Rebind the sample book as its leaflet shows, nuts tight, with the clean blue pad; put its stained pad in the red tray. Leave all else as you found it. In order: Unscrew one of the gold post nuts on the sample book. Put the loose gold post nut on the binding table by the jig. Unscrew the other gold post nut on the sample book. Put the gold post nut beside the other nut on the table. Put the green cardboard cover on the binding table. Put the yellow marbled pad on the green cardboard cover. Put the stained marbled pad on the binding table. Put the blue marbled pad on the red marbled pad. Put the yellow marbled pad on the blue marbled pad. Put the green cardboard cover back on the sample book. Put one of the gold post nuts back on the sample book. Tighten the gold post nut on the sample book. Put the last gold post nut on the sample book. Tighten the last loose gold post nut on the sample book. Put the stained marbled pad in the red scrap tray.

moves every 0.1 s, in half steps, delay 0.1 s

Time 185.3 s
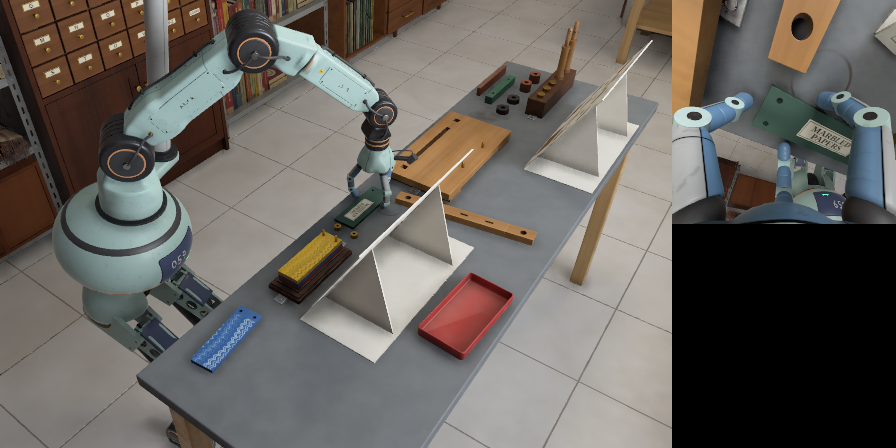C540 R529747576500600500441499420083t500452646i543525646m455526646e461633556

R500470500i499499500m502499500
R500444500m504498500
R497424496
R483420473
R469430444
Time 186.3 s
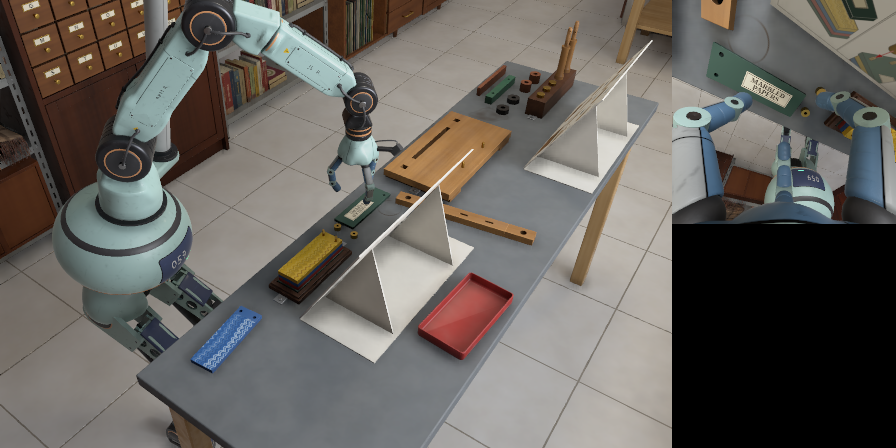C540 R514726548500600500441500420081t500452646i542524646m458524646e442614542

R444500397499498502500
R444502397
R445504400
R455516419
R468532442498500499500
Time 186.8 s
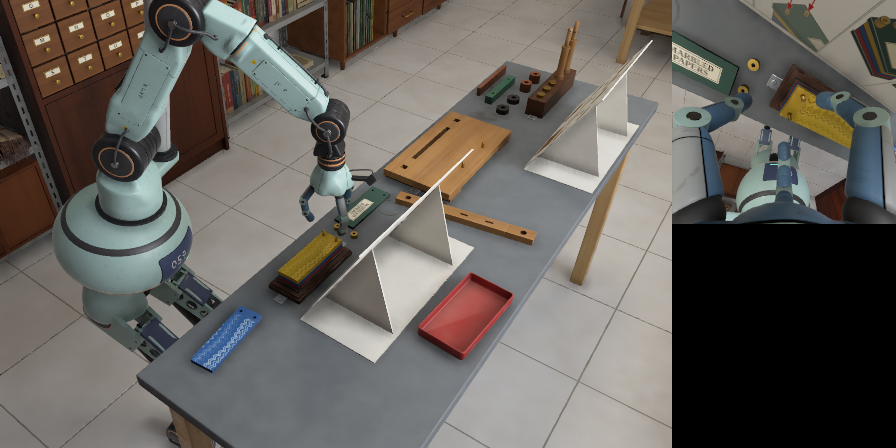C540 R499727522500600501441500419081t500452646i542524646m458524646e433609534

R484540471
R496540491
R500534500
R500526500
R500514500
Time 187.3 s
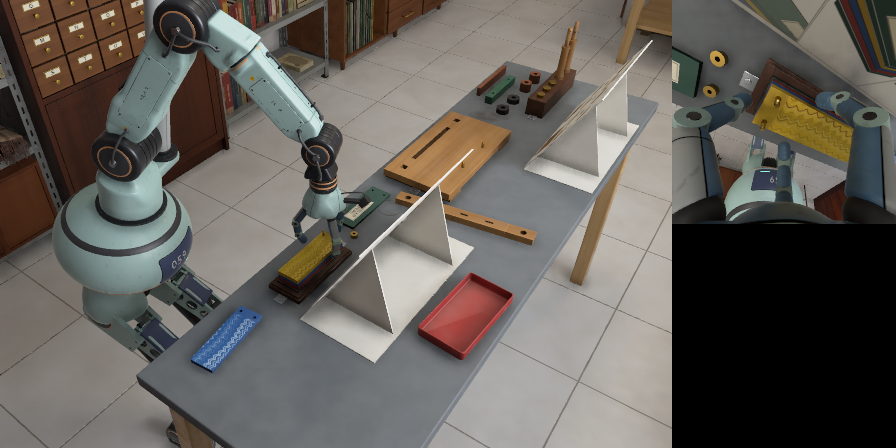C540 R497737518500600500441500419081t500452646i542524646m458524646e437612532

hold
hold
hold
Rt500512500i490494500m510494500
hold
Rt500512500i490494500m510494500
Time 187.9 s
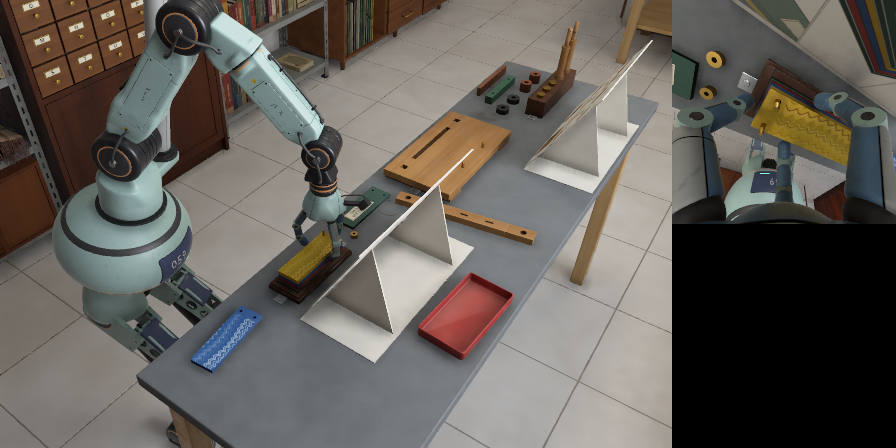C540 R497737518500600500441500419065t500461646i536520646m464521647e438612532

Rt500511500i490494500m510494500
Rt500501500i497499499m503498499
Rt500505498i492496497m508496497
Rt500509497i486493495m514493495
Rt500510497i485493496m515493496
R500492500
R500476500
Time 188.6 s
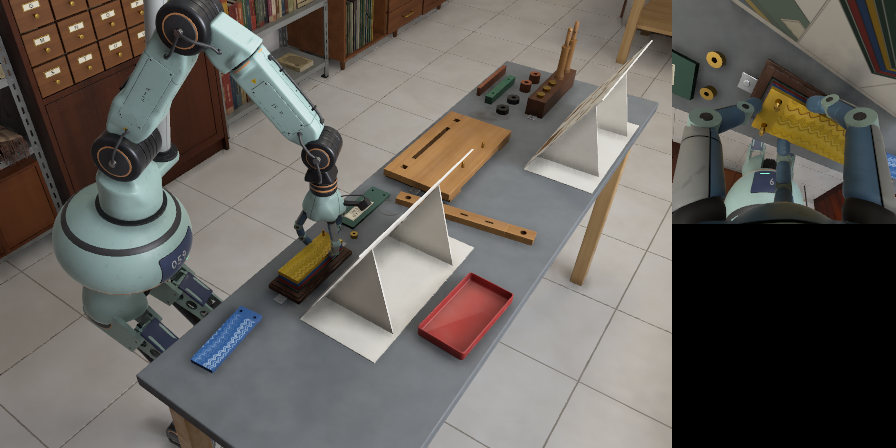C540 R497737518500600500441500419058t500464646i533518646m467518646e437612532

R500464500
R499462502
R500470500
hold
R500496500
